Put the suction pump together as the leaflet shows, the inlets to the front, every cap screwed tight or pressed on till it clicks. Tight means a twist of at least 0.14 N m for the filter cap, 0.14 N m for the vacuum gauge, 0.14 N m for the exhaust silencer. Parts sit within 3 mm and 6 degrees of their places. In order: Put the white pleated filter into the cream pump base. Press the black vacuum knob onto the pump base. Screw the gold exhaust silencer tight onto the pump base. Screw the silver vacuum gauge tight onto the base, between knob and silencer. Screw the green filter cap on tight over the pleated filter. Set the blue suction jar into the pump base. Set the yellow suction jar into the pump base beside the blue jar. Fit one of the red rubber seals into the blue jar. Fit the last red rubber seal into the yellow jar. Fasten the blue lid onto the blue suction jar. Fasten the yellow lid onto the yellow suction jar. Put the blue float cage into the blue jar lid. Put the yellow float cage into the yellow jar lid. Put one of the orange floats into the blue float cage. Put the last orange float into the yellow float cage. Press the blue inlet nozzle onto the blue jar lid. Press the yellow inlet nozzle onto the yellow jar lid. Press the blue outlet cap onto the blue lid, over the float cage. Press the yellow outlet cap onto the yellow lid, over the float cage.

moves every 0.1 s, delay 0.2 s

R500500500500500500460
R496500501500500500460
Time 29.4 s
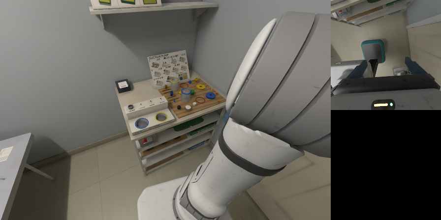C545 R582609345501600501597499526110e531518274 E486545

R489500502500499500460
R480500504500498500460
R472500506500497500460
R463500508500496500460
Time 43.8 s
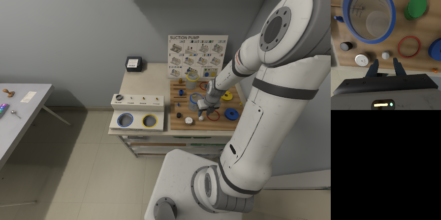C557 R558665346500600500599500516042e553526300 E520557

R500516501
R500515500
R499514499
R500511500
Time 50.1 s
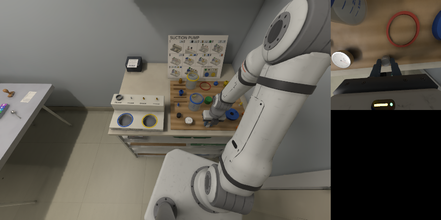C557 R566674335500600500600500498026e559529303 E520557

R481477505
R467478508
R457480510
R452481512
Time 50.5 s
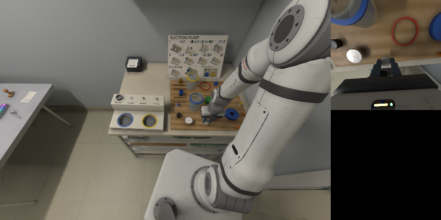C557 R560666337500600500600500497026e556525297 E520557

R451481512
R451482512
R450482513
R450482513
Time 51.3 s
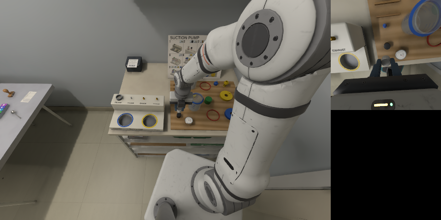C557 R517649347501600501600499497026e538521288 E520557

R450483513
R450484513
R449486513
R448488513
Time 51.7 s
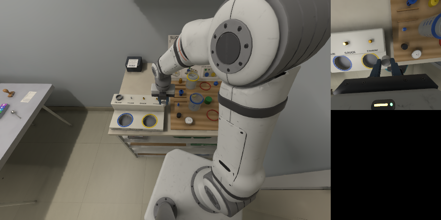C557 R495642352501600500600499497026e530523289 E520557

R448491512
R448493513
R448495513
R448498513
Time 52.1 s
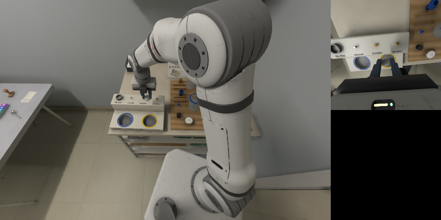C557 R473637357500600500600500497026e520527293 E520557

R448500513
R448502513
R451503512
R458504511
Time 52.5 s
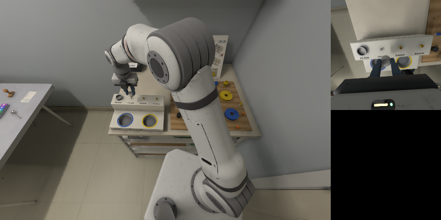C557 R447636363500600500600500497026e504539301 E520557

R465504509
R475503506
R484502503
R493501502
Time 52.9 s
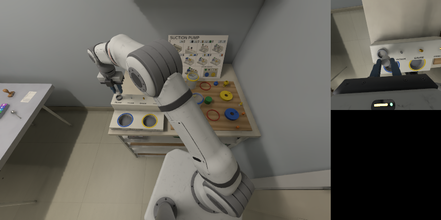C557 R432637367500600500600500497026e495548305 E520557

hold
hold
hold
hold
R500501500
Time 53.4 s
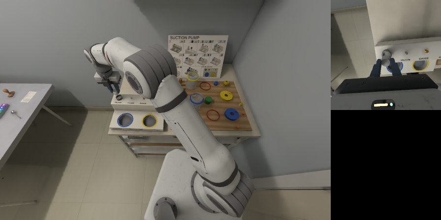C557 R429638367500600500600500497026e493551306 E520557

R500503500
R501505500
R501505501
R501505501
R501505501
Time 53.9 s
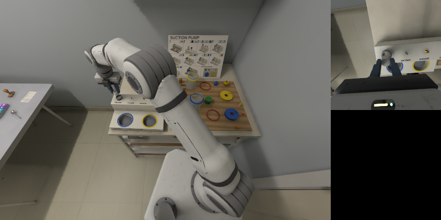C557 R429639367500600500600500497026e493551306 E520557

R501505500
R501505500
R500505500
R500505501
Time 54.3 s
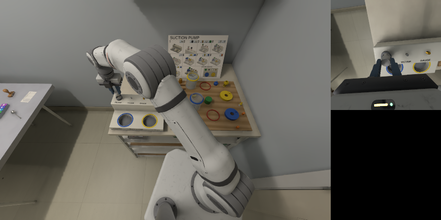C557 R430641368500600500600500497026e492552307 E520557

R501505501
R501505500
R500505500
R500505500
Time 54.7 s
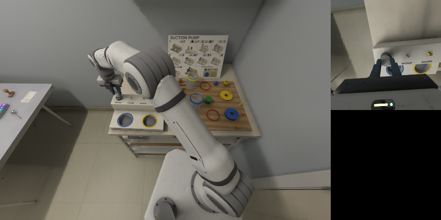C557 R430644368500600500600500497026e492552307 E520557

R500505500
R500505499
R500507500
R500507501
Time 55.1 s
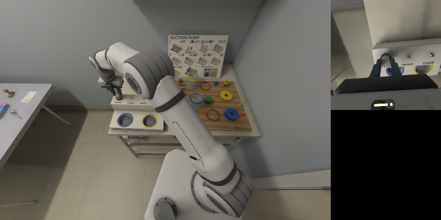C557 R430646368500600500600500497026e491553308 E520557

R500505501
R501505501
R500505501500500500516
R500502501
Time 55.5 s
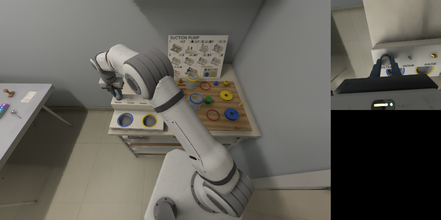C557 R430648368500600500600500497026e491554308 E520557

R500500500 B500500500
hold
hold
hold
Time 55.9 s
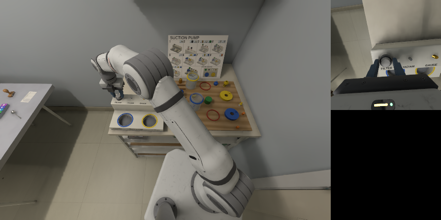C557 R430649368500600500600500497042e491554308 E520557

hold
hold
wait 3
R500493500
R502487500500500500505
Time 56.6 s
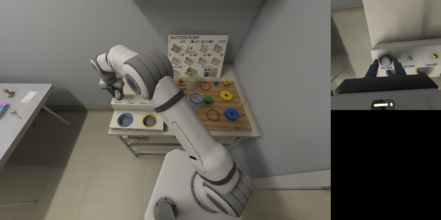C557 R430649368500600500600500497042e491554308 E520557

R512484498
R524486496
R536490493500500500497
R545494491
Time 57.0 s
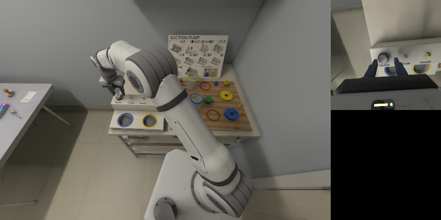C557 R434644367500600500600500497047e493551307 E520557

R550497491
R551497491
R551498490500499500500
R551498490
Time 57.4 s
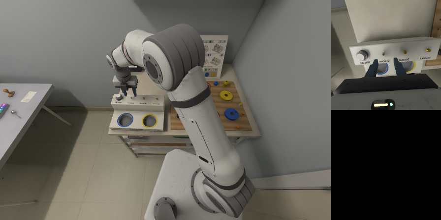C557 R456641364499600500600501497044e508537301 E520557

R551498490
R551499491
R551500491
R551502491
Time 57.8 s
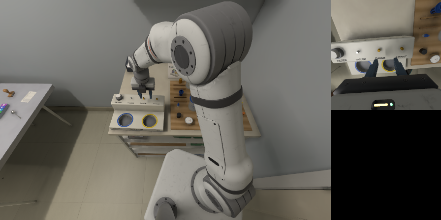C557 R476641360499600500600501498044e517530297 E520557

R551506491
R549512491499499499500
R546520491
R543526492
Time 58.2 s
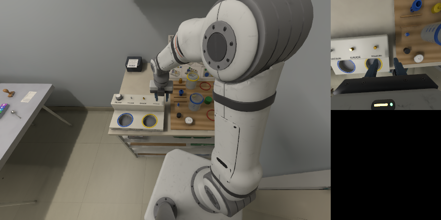C557 R501644356499600500600501498044e530524293 E520557

R537531493
R531534494
R523533495
R516528496
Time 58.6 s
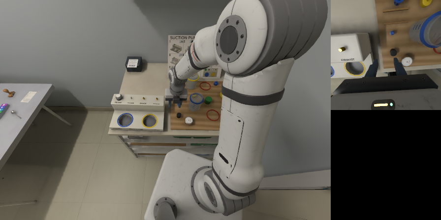C557 R517657353500600500600500499044e534526298 E520557

R510521498
R507514499
R503507499
hold
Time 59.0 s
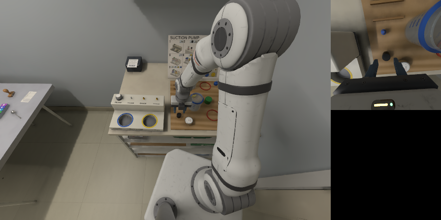C557 R522667352500600500600500499044e535529304 E520557

hold
hold
hold
R499506500
R499513500
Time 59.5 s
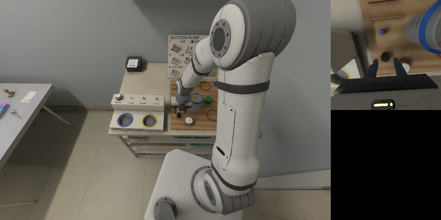C557 R523668352500600500600500499044e535530305 E520557

R499516500
R499516500
R500513499
R500510500
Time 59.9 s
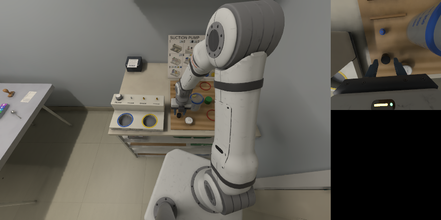C557 R523672352500600500600500499044e534533309 E520557

R500506500
hold
hold
R500499500500500500460
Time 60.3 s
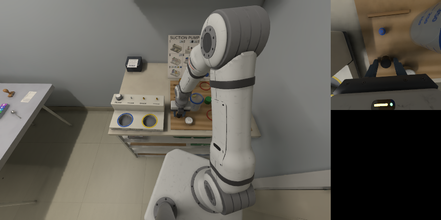C557 R522677352500600500600500499044e533535312 E520557

R500499500500500500460
R500500500500500500460
R500500500500500500466
hold
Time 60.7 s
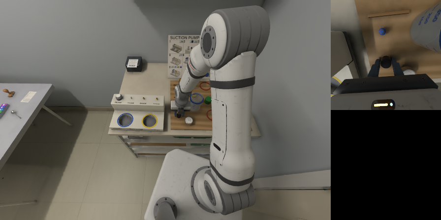C557 R522677352500600500600500499030e533535312 E520557

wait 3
R500494500
R500486500
R497478500
R492472501
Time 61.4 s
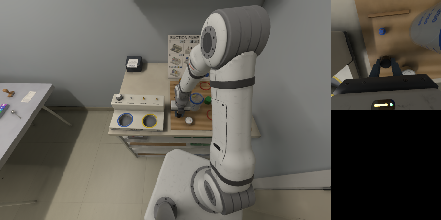C557 R522675352500600500600500499029e533534310 E520557

R484466504
R477462505
R472460506
R470460507
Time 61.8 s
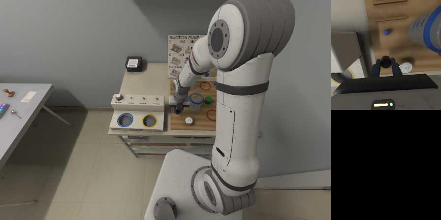C557 R517662353500600500600500499029e533527300 E520557

R467463508
R463468508
R459474509
R455481510
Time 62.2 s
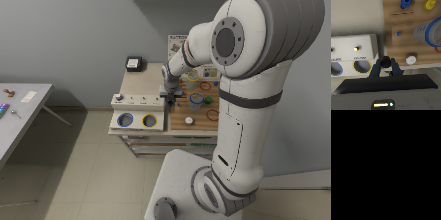C557 R505647356500600500600500499029e531524294 E520557

R453488511
R451493512
R451497511
R451499511
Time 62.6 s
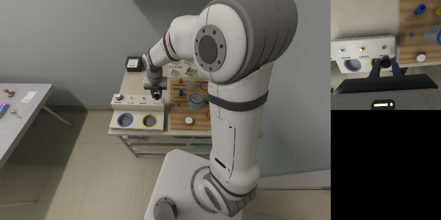C557 R486638359500600500600500499029e524526294 E520557

R452500511
R455501510
R462501508
R469500506
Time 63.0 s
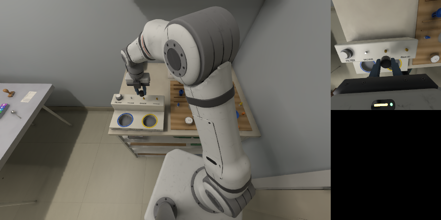C557 R465637364500600499600500499029e513533300 E520557

R478499505
R486500503
R493500502
R498500501501500500500
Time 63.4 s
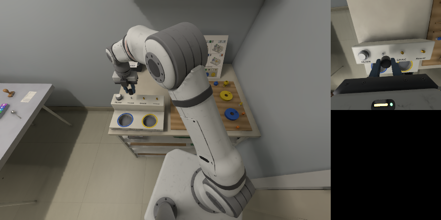C557 R451637367500600499600500499029e505540303 E520557

hold
hold
hold
R500505500
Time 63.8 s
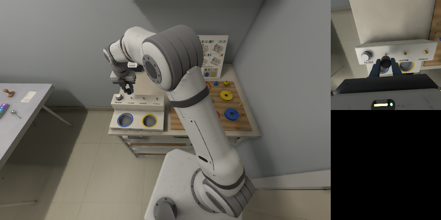C557 R449637367500600500600500499029e504540303 E520557

R500510499
R500515499
R500516500
R501516500
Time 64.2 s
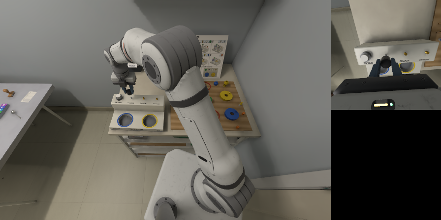C557 R449639367500600500600500499029e504541304 E520557

R501514500
R500511500
R500508500
R500504500
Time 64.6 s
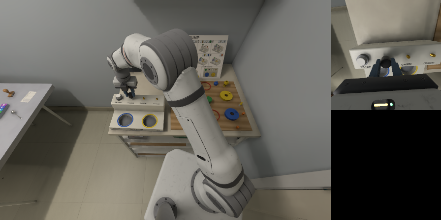C557 R449646367500600500600500499029e502543306 E520557

hold
hold
R500502500
R500505500
